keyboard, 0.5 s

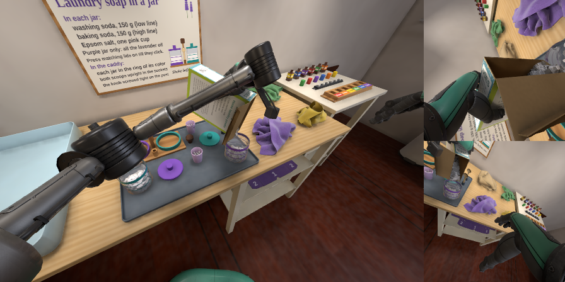R 408 214 234, -1 100 0, -21 0 98, 96, tips 15 -12 123, 21 106 124, 4 106 125, -13 107 122, -28 104 102. L 35 233 467, -66 61 44, -58 -5 -81, 49, tips 15 -13 125, 21 -77 125, 5 -77 125, -12 -76 122, -27 -75 109. Base. Head 3 37. Camera 496, 0 70 72, 100 1 0

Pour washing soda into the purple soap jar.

L> s1 x15
